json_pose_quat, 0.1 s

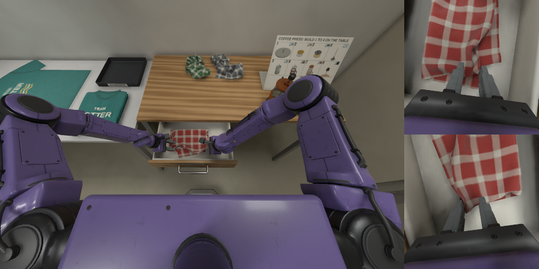R 423 -36 783, 28 34 -90, 96 -1 29, 32. L 428 175 786, 18 -52 -84, -98 0 -21, 32. Base. Head 0 62. Camera 115 0 1523, 47 0 -88, 0 -100 0
{"right": {"position": [0.423, -0.036, 0.783], "rotation": [0.015, -0.673, -0.705, -0.223], "gripper": 0.032}, "left": {"position": [0.428, 0.175, 0.786], "rotation": [0.115, 0.658, -0.696, 0.263], "gripper": 0.032}, "base": [0.000, 0.000, 0.000], "head": [0.001, 1.083]}

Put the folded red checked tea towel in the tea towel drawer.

{"right": {"position": [0.416, -0.045, 0.810]}, "left": {"position": [0.421, 0.187, 0.811], "rotation": [0.116, 0.658, -0.696, 0.262]}}
